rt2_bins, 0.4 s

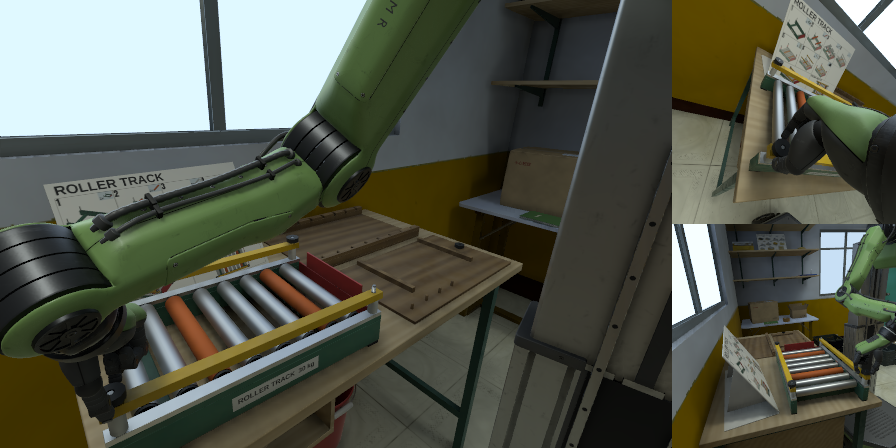R 300 -471 126, -1 -2 -100, -56 -83 3, 20, tips 14 22 124, 16 71 125, 6 44 72, -10 40 64. Base. Camera 395 -94 445, -75 -56 -34, -61 79 4

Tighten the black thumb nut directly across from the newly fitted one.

0 128 128 138 126 130 128 200 128 127 128 127 129 128 128 128 129 128 128 128 128 128 128
